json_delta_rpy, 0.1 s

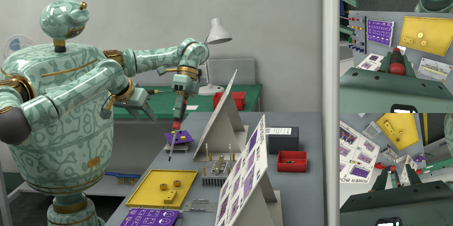R 411 -23 311, 0 64 -77, -100 0 0, 50. L 441 112 276, 1 -48 -88, -25 85 -47, 29. Base. Camera 1336 -1172 754, -56 78 -29, 82 56 -8

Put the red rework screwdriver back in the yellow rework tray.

{"right": {"position": {"x": 0.3, "y": 3.3, "z": -3.7}}, "left": {"position": {"x": -8.2, "y": -14.0, "z": -3.0}, "rotation": {"roll": -3.7, "pitch": -2.3, "yaw": -2.9}, "grip": 0.18}}
